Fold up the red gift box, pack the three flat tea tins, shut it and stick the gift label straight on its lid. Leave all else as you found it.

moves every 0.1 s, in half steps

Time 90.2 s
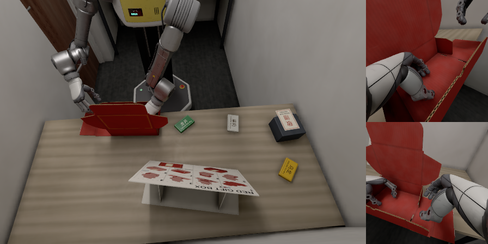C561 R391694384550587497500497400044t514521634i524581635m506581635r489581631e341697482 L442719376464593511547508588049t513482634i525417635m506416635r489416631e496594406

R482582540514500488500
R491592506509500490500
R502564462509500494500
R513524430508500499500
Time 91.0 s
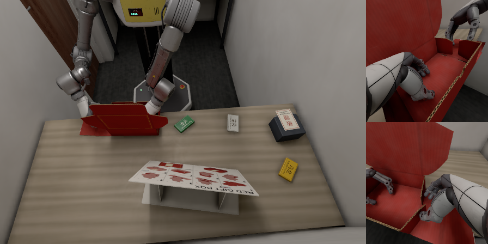C561 R398711374555583512499515401045t513519634i524581635m506581635r489581631e348699472 L442719376464593511547508588049t513482634i525417635m506416635r489416631e496594406

R573504505519514505500
R564504524519514503500t501508499i500497500m500498500
R550504538517510504500t501512498i500494499m500496499
R537498537512508504500t500509498m500497499
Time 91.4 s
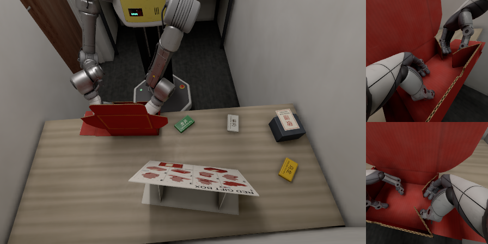C561 R410712377554583517490526404038t514525633i524579635m506579635r489581631e357702467 L442719376464593511547508588049t513482634i525417635m506416635r489416631e496594406

R519466510497506499500t499502500i500498500m500499500
R500432483483504496500t499497501i500501501m500501501
R474412489484502498500t498494501i500503501m500502501r500501500
R450414514491502499500t499494501r500499500 Lt500501500
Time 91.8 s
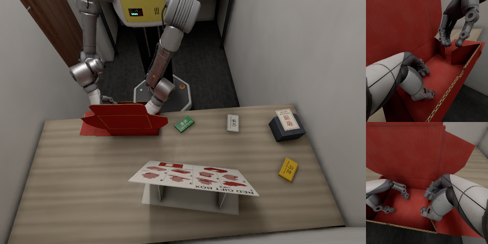C561 R411700378555583511486522403033t515529633i524577635m506578635r489581631e358701465 L442719376464593511547508588049t513482634i525417635m506416635r489416631e496594406

R423444538494506500500t498490501i501506500m500505500r500502500
R404480550491510499500t499495501i501502500m500501500r500499500 Lr500500501
R403502552478516500500t499494500i500504500m500503500r500502500
R416512547466524501500t500498500i500501500m500501500r500501500 Lt500500501
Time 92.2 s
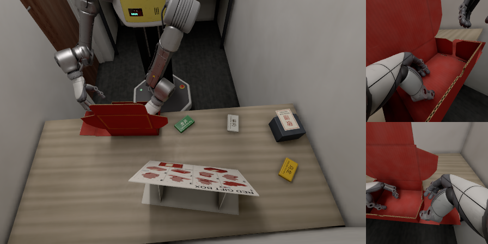C561 R393693386555583499479512403044t514521634i525581635m506581635r489582631e348701479 L442719376464593510547508588050t513483634i525417635m506416635r489416631e496594406

R431516543460528503500t499495500i500505500m500504500r500504500
R444516538458528504500t499493500i500507500m500507500r500507500
R452516530458526502500 Lr499500501
R455518527460526501500
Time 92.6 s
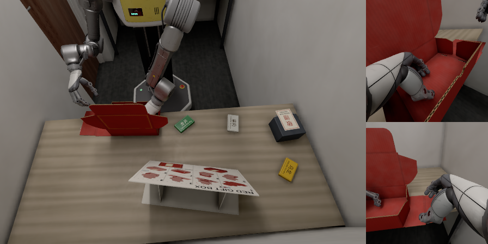C561 R379695393551578464461484409058t513514634i525588635m506588635r489588631e357705510 L442719376464593510546509588049t513482634i525417635m506416635r489416632e496594406

R457524526460528501500e586498616
R459528525460528501500e578488607
R460536523460526503500e587488586
R459546517460524503500e599492559 Lr499500500
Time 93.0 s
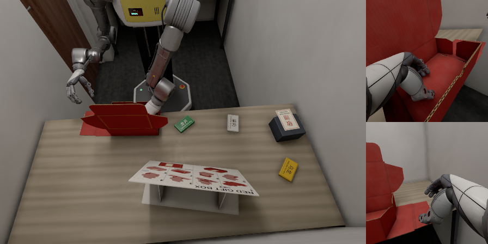C561 R370699397540564435445459427060t512513634i525589635m506589635r489590631e374703531 L442719376464593510546509588049t513482634i525417635m506416635r489416632e496594406

R459566510464524502500e597496532
R461582505468522502500
R469592498479514502500 Lt500501501
R475586493489508500500
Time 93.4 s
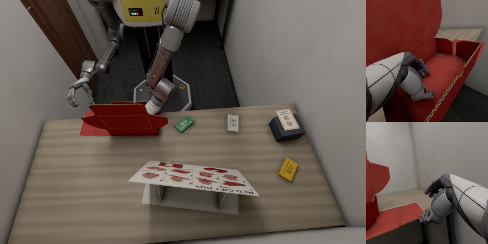C561 R361714398529548417437444446060t512513634i525589635m506589635r489590631e388703534 L442719376464593511547508588049t513482634i525417635m506416635r489415631e496594406

R486554493496504500500
R496520495
hold
hold
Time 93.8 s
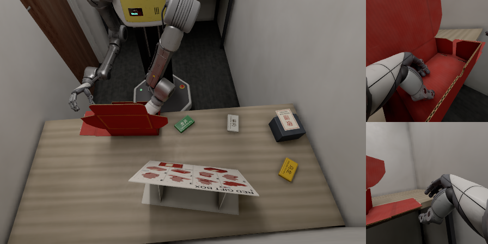C561 R359721397528546415436443448060t512513634i525589635m506589635r489590631e389704532 L442719376464593511547508588049t513482634i525417635m506416635r489416631e496594406

R502500478 L502524504498500505500
R502500456 L502524504497500508500
R501500444 L503524503497500510500
R500498446504498498500i500501500r500501500 L503524501498500512500r500501500
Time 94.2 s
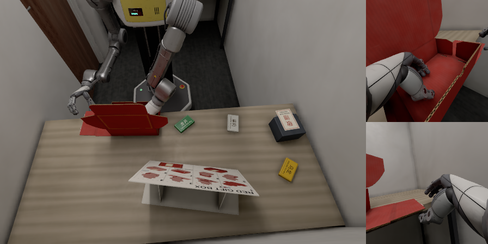C561 R359721389528546416436443448060t512513634i525589635m506589635r489590631e389706525 L442719376461592511547509588049t513482634i525417635m506416635r488415631e499595406

R499482460516488485500 L501524502498500512500
R497466471529480471500 L502524504497500510500
R495460478536474466500
R499458477539472463500
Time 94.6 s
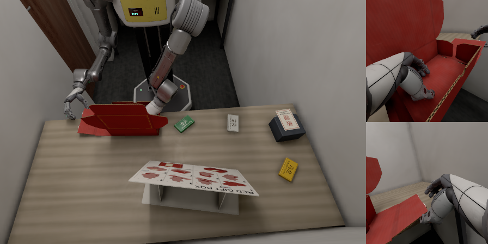C561 R359716383546553429436464432062t512511634i525590635m506589635r489590631e369706520 L442719376458590512546510588049t513482634i525417635m506416635r489415631e503597405

R512452471547472451500
R528448469554470441500
R547446472551470440500
R561446475545472445500e407452415
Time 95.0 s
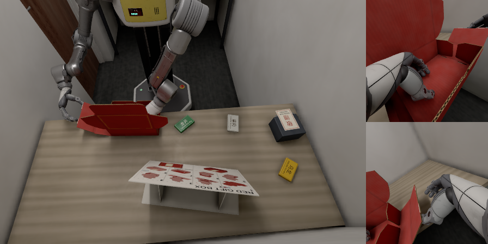C561 R366706378579547460448515416062t512512634i525590635m506589635r489590631e337696507 L442719376458590512546510588049t513482634i525417635m506416635r489416631e503597405

R573450479538476454500t500501500e449472422
R580456480530480462500
R585464481520482470500
R588472484515484479500
